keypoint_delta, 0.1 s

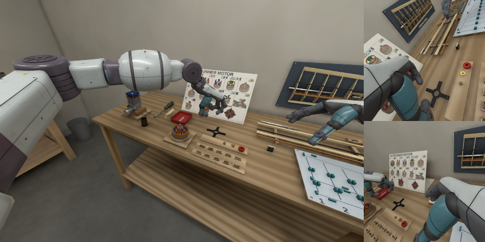R 414 259 367, -66 74 15, 24 1 97, 119, tips 21 -14 152, 30 130 154, 6 130 155. L 150 329 570, 2 100 0, -94 1 -34, 26, tips 24 -26 133, 25 -90 135, 9 -54 93. Base. Head 29 32. Camera 436, 0 54 84, 100 0 0

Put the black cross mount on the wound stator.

R500500500500500500500500500t500500500i500500500m500500500 L531525505498501504507499505t500500500i500500500m500500500 B500500500 E500500
